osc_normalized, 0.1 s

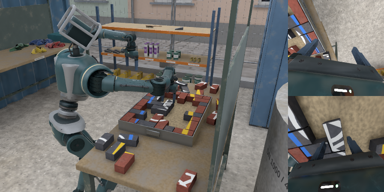R 545 -221 85, -1 -1 -100, 51 -86 0, 68. L 473 112 254, 0 0 -100, 0 100 0, 110. Base. Camera -469 -1368 811, 53 74 -41, 81 -58 0

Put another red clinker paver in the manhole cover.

[-0.072, -0.118, 0.048, 0.000, 0.000, 0.000, -0.23, 0.000, 0.000, 0.000, 0.000, 0.000, 0.000, -1.00, 0.000, 0.000, 0.000]
